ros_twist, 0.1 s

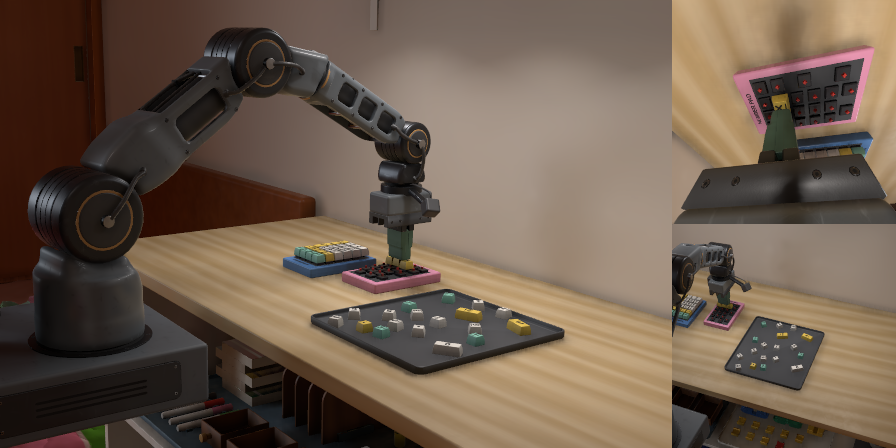R 620 59 49, 1 0 -100, -100 -1 -1, 0. Base. Camera -307 -1103 407, 55 81 -21, 83 -56 2

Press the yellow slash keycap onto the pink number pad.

twist: {linear: {x: 0.001, y: 0.000, z: 0.029}, angular: {x: 0.00, y: 0.00, z: 0.00}}
gripper: {position: 0.000}
cmd_vel: {linear: {x: 0.000, y: 0.000}, angular: {z: 0.00}}
